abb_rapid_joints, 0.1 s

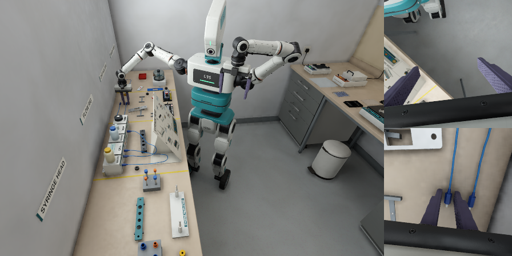R joints 51 109 -90 81 111 -56 113, 185 -700 12, 0 0 -100, 53 -85 0, 26. L joints -12 138 52 109 -35 98 -129, 306 213 409, 0 0 -100, 0 100 0, 128. Torso joints 402. Base. Camera 1316 441 985, -70 -33 -63, -43 90 2
T_ROB_R: MoveAbsJ [50.9,109.4,-89.6,81.1,111.1,-56.4,113.4], vmax, fine, tool0;
T_ROB_R: g_MoveTo 26.0;
T_ROB_L: MoveAbsJ [-12.0,138.2,52.3,108.5,-34.6,97.8,-128.8], vmax, fine, tool0;
T_ROB_L: g_MoveTo 128.0;
Set_torso [402.4];
Set_base [0.0,0.0,0.0];

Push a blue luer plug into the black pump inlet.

T_ROB_R: g_MoveTo 0.0;
Set_base [-0.1,0.0,0.0];
